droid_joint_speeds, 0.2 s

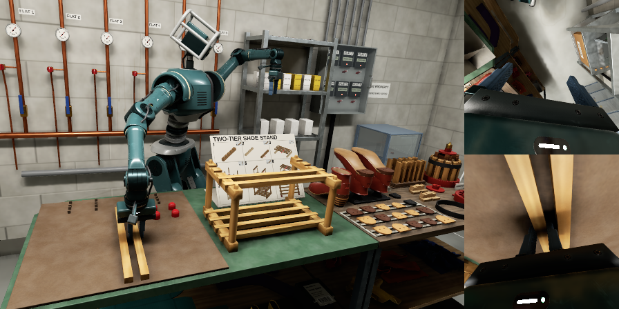R joints 41 79 -81 34 -61 74 -5, 219 -720 25, -15 17 -97, -75 -66 0, 21. L joints -18 126 35 103 126 -93 31, 390 334 417, 0 0 -100, 0 100 0, 110. Torso joints 447. Base. Camera 771 -1481 578, -30 91 -28, 94 33 7

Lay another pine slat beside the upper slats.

[0.20, 0.38, 0.05, 0.53, -0.20, 0.12, 0.27, 1.00, 0.01, -0.02, -0.01, 0.01, -0.01, 0.00, 0.00, 0.00, 0.000, 0.000, 0.000, 0.00]
